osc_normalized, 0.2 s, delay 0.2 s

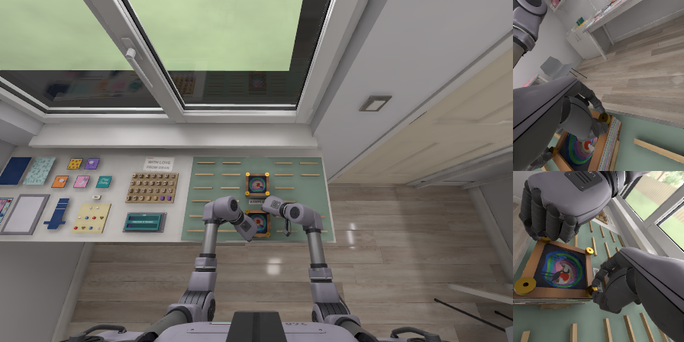R 338 -57 81, 1 4 -100, 48 88 5, 0, tips 12 38 121, 21 56 123, 5 44 64, -12 41 57, -27 39 52. L 236 45 76, -3 -3 -100, 71 70 -4, 7, tips 15 -31 124, 22 -62 125, 5 -44 65, -12 -42 57, -28 -39 52. Base. Head 0 69. Camera 216 0 924, 36 0 -93, 0 -100 0

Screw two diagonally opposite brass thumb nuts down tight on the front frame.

[-0.002, 0.001, 0.003, 0.000, -0.003, -0.074, 1.00, 0.002, 0.008, -0.003, 0.000, -0.020, -0.006, 0.000, 0.000, 0.000, 0.000, 0.000, 0.000, 0.000, 0.000, 0.000, 0.000, 0.000, 0.000, 0.000, 0.000, 0.000, 1.00, 0.002, -0.032, -0.013, 0.000, 0.030, -0.014, 0.000, 0.000, 0.000, 0.000, 0.000, 0.000, 0.000, 0.000, 0.000, 0.000, 0.000, 0.000, 0.000, 0.000]
